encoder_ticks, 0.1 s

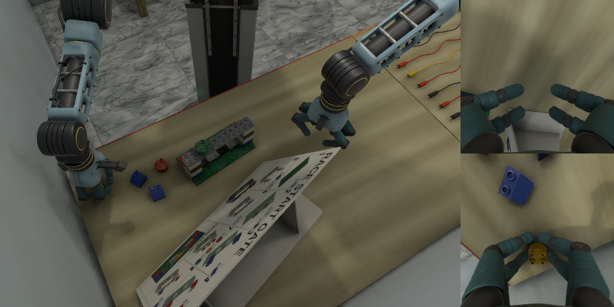R joints 17 8 -6 69 9 -85 2, 477 -264 22, 0 0 -100, 100 1 0, 6, tips 18 -13 128, 19 9 127, -19 22 131, -19 -21 131. L joints 57 63 -100 112 -122 61 117, 349 259 81, 0 0 -100, 53 85 0, 33, tips 19 25 109, 19 -24 109, -19 -25 109, -19 24 109. Torso joints 841. Base. Camera 795 61 792, -48 -2 -88, -4 100 0
2237,2138,1985,2834,2151,1080,2068,6,18,-13,128,19,9,127,-19,22,131,-19,-21,131,2693,2763,914,3322,658,2746,3378,33,19,25,109,19,-24,109,-19,-25,109,-19,24,109,841,0,0,2048

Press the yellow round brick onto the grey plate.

2209,2125,1973,2875,2139,1068,2089,3,18,-12,128,19,7,126,-19,7,126,-19,-6,126,2693,2763,914,3322,658,2746,3378,33,19,25,109,19,-25,109,-19,-25,109,-19,25,109,841,0,0,2048
